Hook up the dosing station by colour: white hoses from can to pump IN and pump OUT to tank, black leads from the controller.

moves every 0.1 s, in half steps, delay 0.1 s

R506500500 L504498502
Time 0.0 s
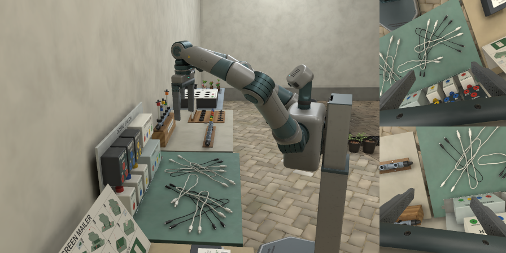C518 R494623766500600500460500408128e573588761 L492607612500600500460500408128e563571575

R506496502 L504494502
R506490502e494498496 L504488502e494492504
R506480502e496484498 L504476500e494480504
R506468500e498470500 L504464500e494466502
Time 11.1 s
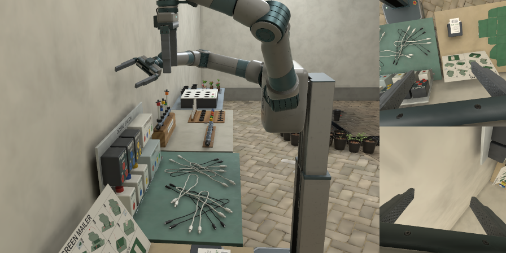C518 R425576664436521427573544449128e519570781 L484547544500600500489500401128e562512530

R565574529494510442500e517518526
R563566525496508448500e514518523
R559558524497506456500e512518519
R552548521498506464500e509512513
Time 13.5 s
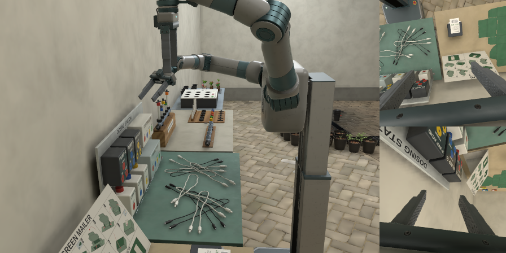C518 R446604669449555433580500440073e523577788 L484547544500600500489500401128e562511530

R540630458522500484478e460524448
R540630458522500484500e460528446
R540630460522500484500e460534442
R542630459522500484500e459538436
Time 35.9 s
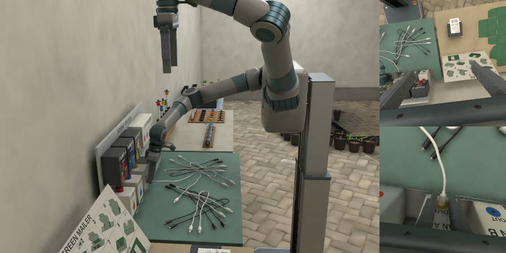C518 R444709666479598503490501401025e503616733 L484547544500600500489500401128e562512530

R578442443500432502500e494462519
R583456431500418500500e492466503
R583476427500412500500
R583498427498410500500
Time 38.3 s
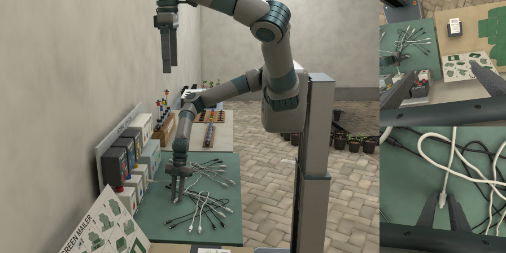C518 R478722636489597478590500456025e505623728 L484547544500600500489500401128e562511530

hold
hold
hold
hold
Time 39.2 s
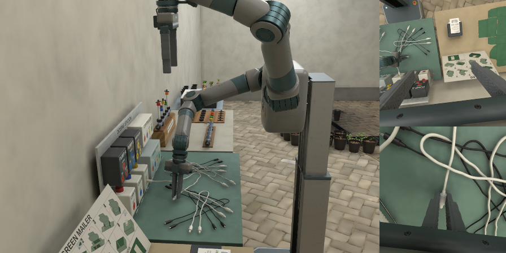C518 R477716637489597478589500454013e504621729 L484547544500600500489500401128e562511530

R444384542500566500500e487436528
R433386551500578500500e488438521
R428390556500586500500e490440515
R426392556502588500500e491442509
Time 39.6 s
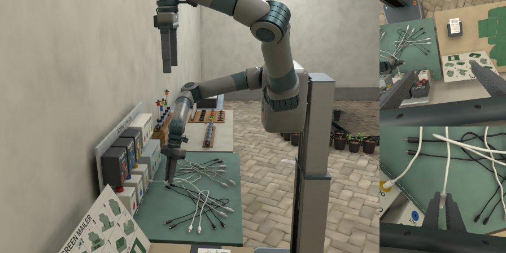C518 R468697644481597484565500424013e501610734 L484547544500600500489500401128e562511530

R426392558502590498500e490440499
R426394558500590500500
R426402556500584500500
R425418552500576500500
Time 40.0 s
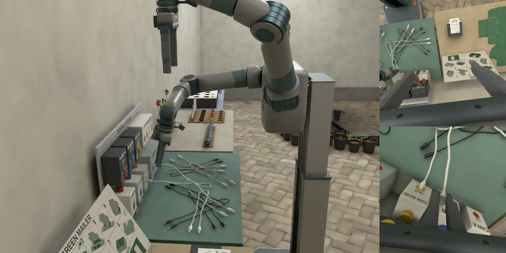C518 R455680653477597495519500402013e500600735 L484547544500600500489500401128e562512530

R430452540500554500500
R437482527500532500500
R459502514
R479504506
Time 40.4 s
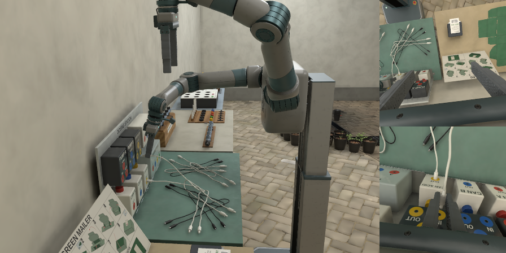C518 R443672659477597502489500401013e499595733 L484547544500600500489500401128e562512531

hold
R500498504500500502500
hold
hold
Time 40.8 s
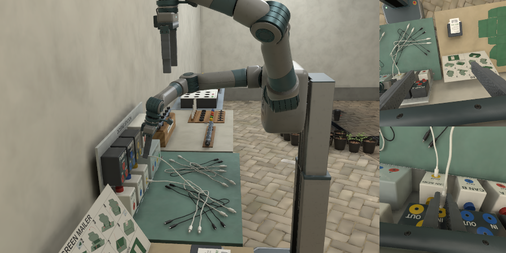C518 R441673660477597503488500401013e499596732 L484547544500600500489500401128e562512531

R494496503
R484496504
R482496504
R484498504
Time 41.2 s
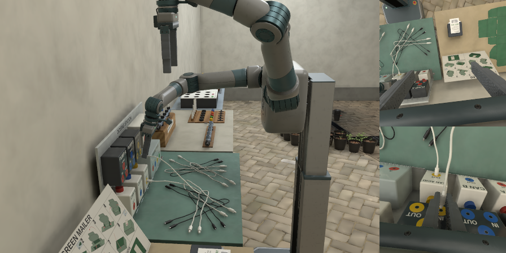C518 R440673660477597503488500401013e499596731 L484547544500600500489500401128e562512531

R486498503
R484498504
R476496505500500504500e498496482
R465498508501500506500
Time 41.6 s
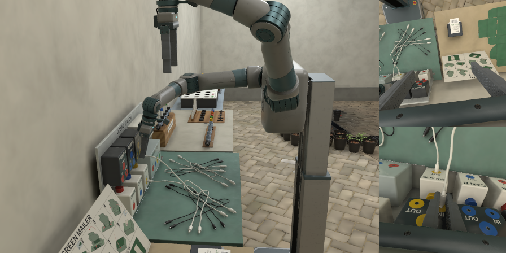C518 R437673660477597503488500401013e499596730 L484547544500600500489500401128e562512531

R459498508501500508500
R457498509
R463498508
R467498508
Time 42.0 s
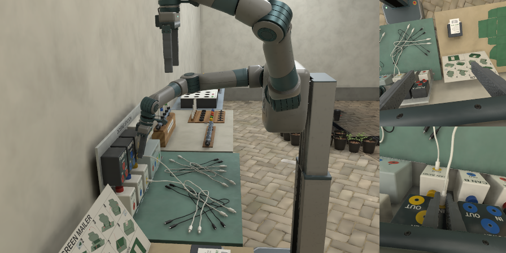C518 R435673660477597503488500401013e499596727 L485547544500600500489500401128e562511530

R481498506499500506500
R496498504498500502500
R504498504
R506498501
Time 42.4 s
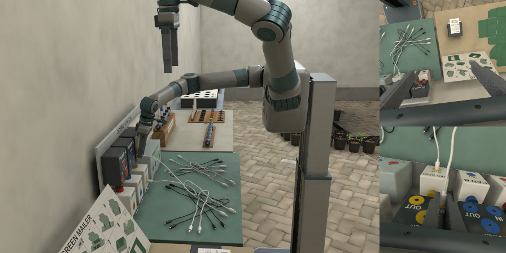C518 R435673660477597503489500401013e499596727 L484547544500600500489500401128e561511531

R506498501
hold
hold
hold
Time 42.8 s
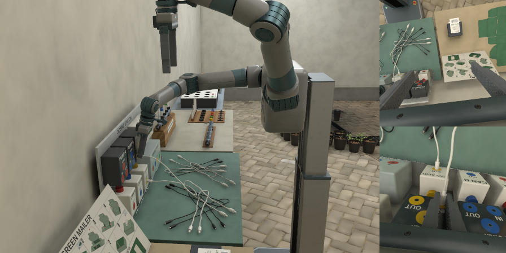C518 R435673660477597503489500401013e499596729 L483547544500600500489500401128e562511530

hold
hold
R506498501500500500512
hold
hold
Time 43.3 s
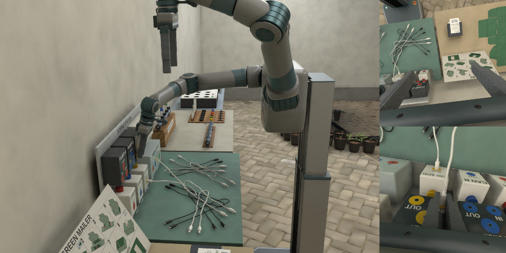C518 R435673660476597503489500401018e499596729 L484547544500600500489500401128e562511530

hold
R514484499500498500500
R533462492500490500500
R562444479500472500500e501462524
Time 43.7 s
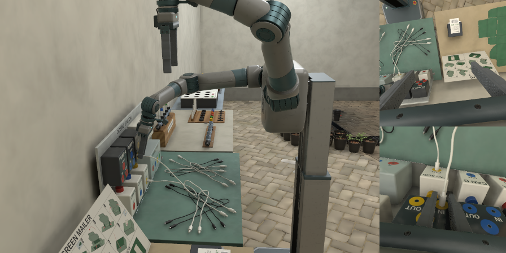C518 R436672660476597503489500401025e499596729 L484547544500600500489500401128e562511530

R592442462500450500500
R615450449500430500500
R628460440500418498500
R632468436500412498500e502484516
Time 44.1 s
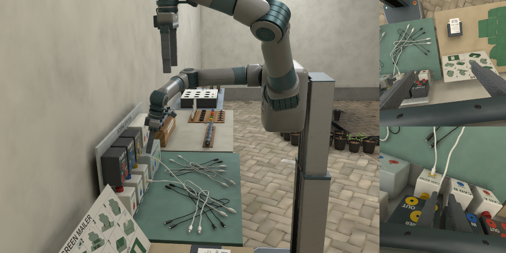C518 R448664655476597497513500401025e499589734 L484547544500600500489500401128e562511530

R634474433500408498500e498486504
R636484433500406498500e498492496
R638498433500406498500
R638514435500406498500
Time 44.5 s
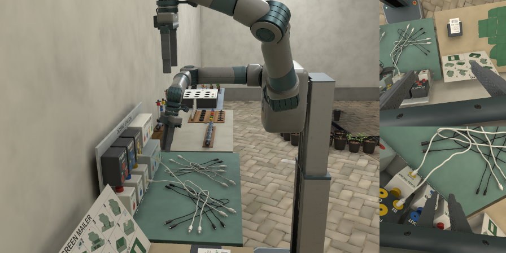C518 R470659644481597486560500420025e499587737 L484547544500600500489500401128e562512530

R636532437500408498500
R631548442500412498500
R625560444498416500500e497542456
R621570445498420498500
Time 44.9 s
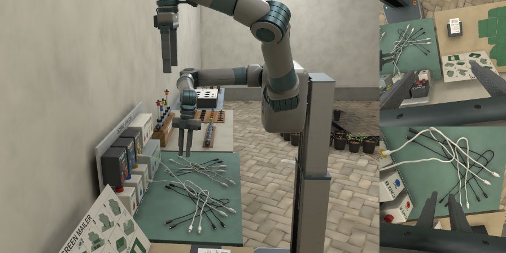C518 R492664633491597479592500462025e499591732 L484547544500600500489500401128e562512530

R615578449500424500500
R611586452500426498500
R606592456500430500500
R602596459498432500500
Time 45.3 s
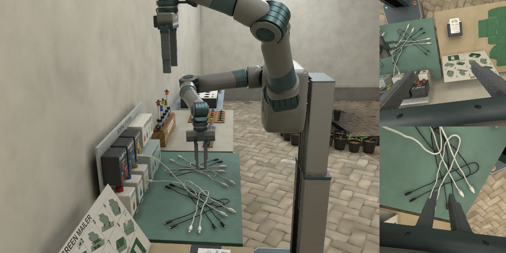C518 R511676623502597477600500507025e499599723 L484547544500600500489500401128e562511530

R600598459498432500500
R602598459498432498500
R600598459500434500500
R590594462500440500500
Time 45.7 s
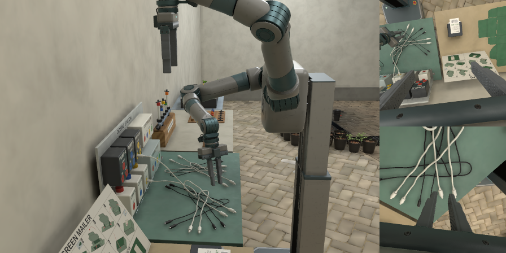C518 R528693616511597479589500545025e501611711 L484547544500600500489500401128e562511530

R573588470500452500500e523548435
R550568483498466500500e519538456
R527540493
hold
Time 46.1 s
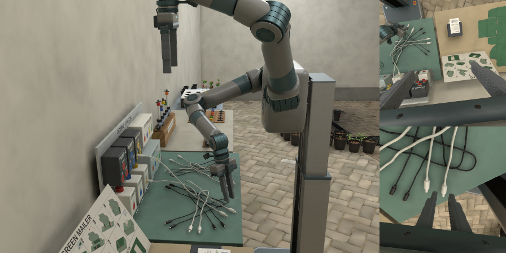C518 R541708610517597483572499570025e505619700 L484547544500600500489500401128e562511531

hold
hold
hold
R502520500500502500500
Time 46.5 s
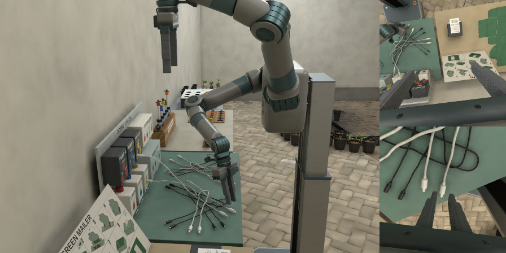C518 R542711610517597483569500572025e505621699 L484547544500600500489500401128e562511531

R502540500
R502552502
R500550502500502500500
R502538502
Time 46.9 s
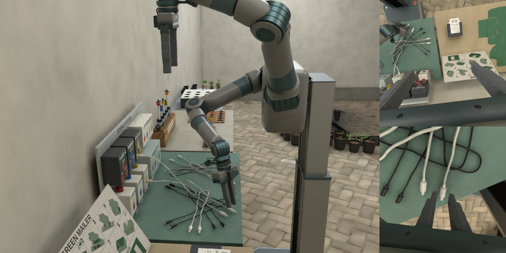C518 R542716610518597483570500571025e507624699 L484547544500600500489500401128e562511531

R502528502
hold
R502506502
hold
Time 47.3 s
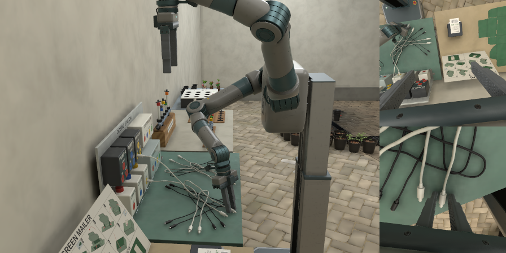C518 R542722610518597483570500571025e508628699 L484547544500600500489500401128e562511531

R502500502500500500475
hold
R502500502
hold
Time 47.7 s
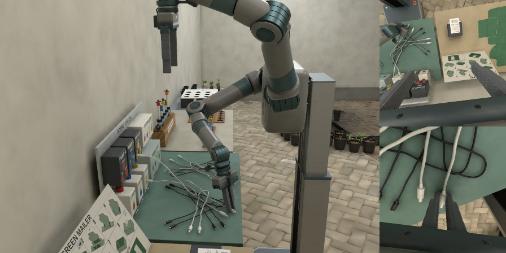C518 R542722610517597483570500571013e508628699 L484547544500600500489500401128e562511531

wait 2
R498466504500504500500
R488434505500512500500
R459408512502534498500
R430404520504558496500e473446549
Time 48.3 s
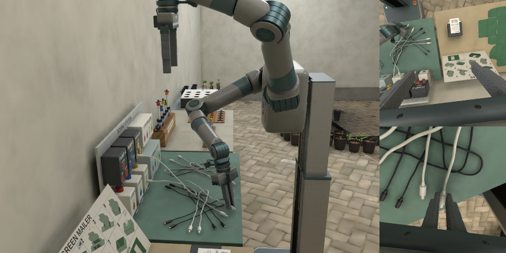C518 R541716610517597482573500568013e507626700 L484547544500600500489500401128e562511531

R404414526503578494500e475452563
R393424530503588494500
R387434530503592494500
R385438530501594492500
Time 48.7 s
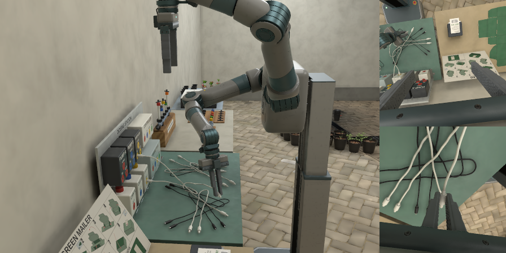C518 R525702614511597478595496530013e503618709 L484547544500600500489500401128e562511531

R383442531501594492500
R381448533499594494500
R381454533499594494500e495478545
R383460533497594494500
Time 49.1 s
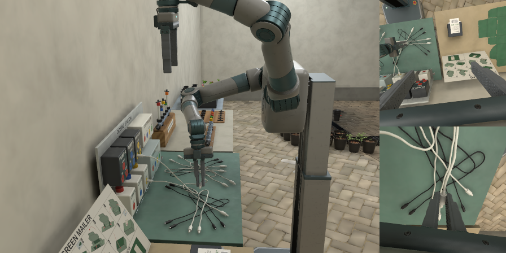C518 R505692619503597475597491476013e501614719 L484547544500600500489500401128e562512531

R383464535497594494500
R385470534495594494500
R385476534494594497500
R383482535494594497500
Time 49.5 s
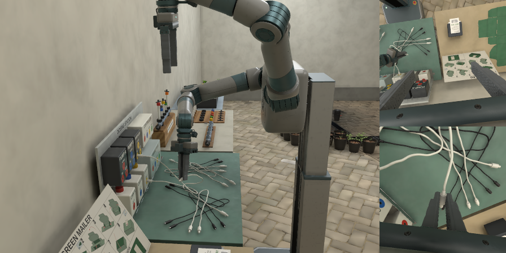C518 R485687625493596474570486430013e501612725 L484547544500600500489500401128e562512530

R385486534494594497500e500500502
R383490535492594499500e499500494
R383506537492594499500
R389526536494586501500
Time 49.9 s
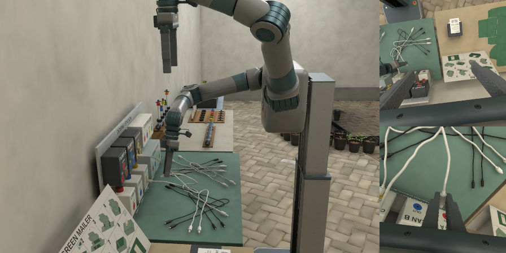C518 R465685630481596478523482404014e501612727 L484547544500600500489500401128e562512530

R412560528496562500500
R441588516498536502500
R463596510e515552468
R473590507
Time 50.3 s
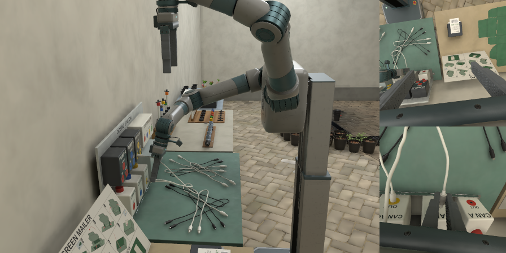C518 R451695634475595483489480403014e502618723 L484547544500600500489500401128e562512530

R478576504
R480564504
R486542503
R494520503
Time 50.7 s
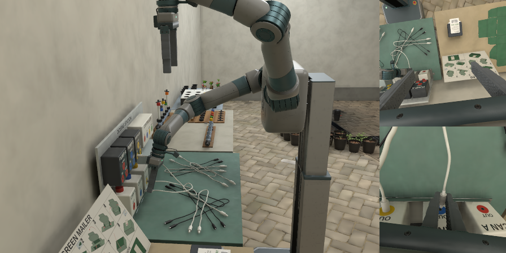C518 R446708635475595483488480403014e505625719 L484547544500600500489500401128e562511530

hold
hold
hold
R494498503
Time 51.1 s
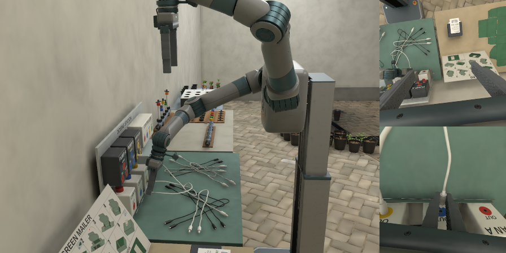C518 R446710635474595483488480403013e505626718 L484547544500600500489500401128e562511530

R486498503498500500500
R482496502
R484496504
R486496503
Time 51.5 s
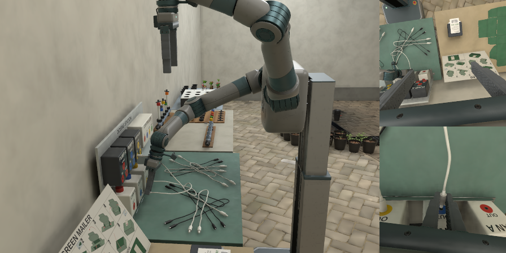C518 R443710635474595483488479403013e505626717 L484547544500600500489500401128e562511530

R484498504
R474498505500500504500
R464498506501500506500
R458498506501502508500
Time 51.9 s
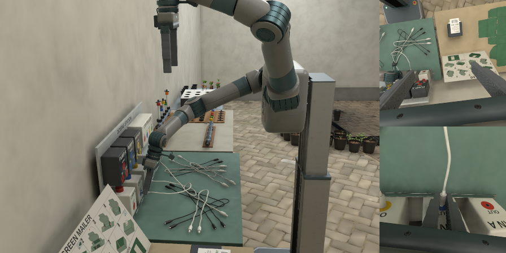C518 R441710635474595483488479403013e505626716 L484547544500600500489500401128e562511530

R457498509
R457498509
R467498508
R483498506498500504500e496492500
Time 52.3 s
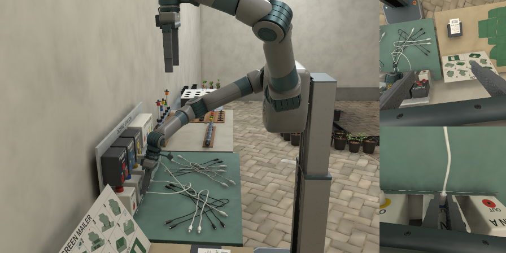C518 R439710635474595484488480403013e506626713 L485547544500600500489500401128e562512531

R496498502498500500500
R504498502
R506498501
R506498501498498500500
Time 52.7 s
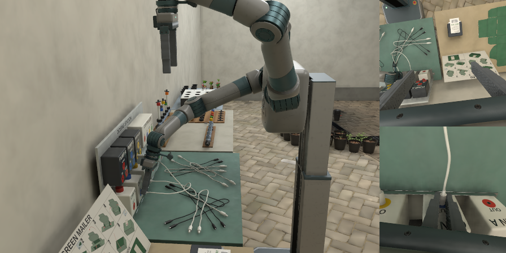C518 R439710635474595484488480403013e505625714 L483547544500600500489500401128e561512531

hold
hold
hold
R506498501
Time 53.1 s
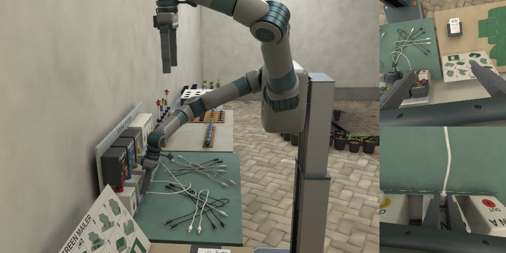C518 R439710635474595483488480403013e505625715 L484547544500600500489500401128e562512530

hold
hold
R504496502500500500500
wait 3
R504496502500500500512
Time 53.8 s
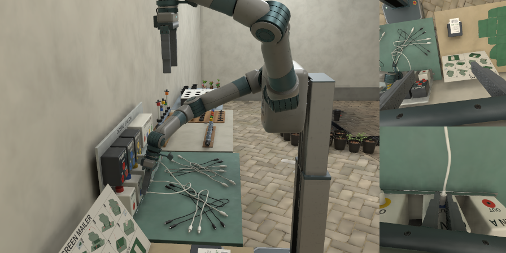C518 R439710635474595483489480403013e505625715 L484547544500600500489500401128e562512530

hold
hold
hold
R508488503498500500500
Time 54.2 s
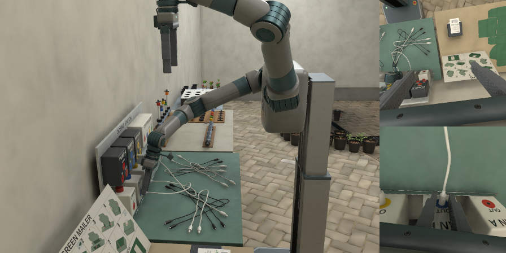C518 R439710635474595484489480403025e505625715 L484547544500600500489500401128e562512530

R521464506
R537436506498496500500
R554410498500484500500
R571402488502466500500e484450540
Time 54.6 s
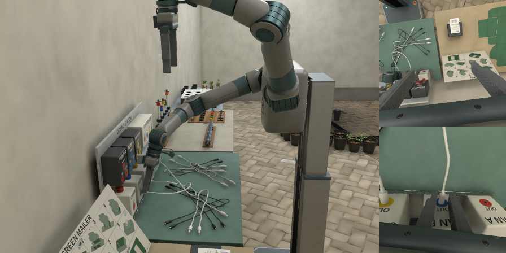C518 R442705636474595483489479403025e504623718 L483547544500600500489500401128e562512530

R588406474504444500500e483444528
R601416463506428499500
R608426460508416499500
R612432458508412501500
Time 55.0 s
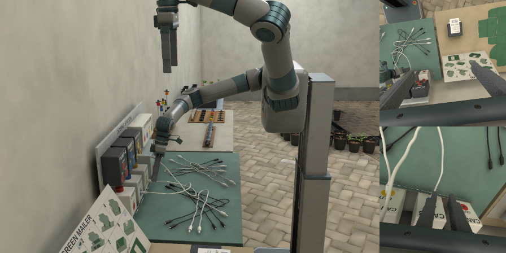C518 R455690632478595478515481403025e502615725 L484547544500600500489500401128e562512530

R612440458506410501500
R614448458506410503500
R612462458506410503500e493470477
R612478460504412504500e495478468
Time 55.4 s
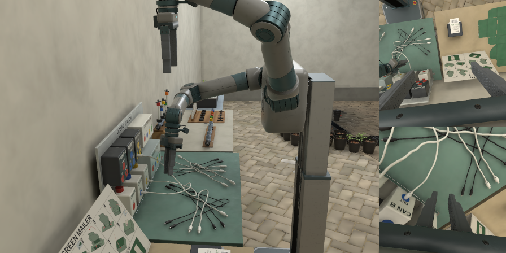C518 R473680625489596474561486422025e500608725 L484547544500600500489500401128e562512530

R611496462504412504500
R611512462503412506500
R611528462503412506500
R611544462501412506500
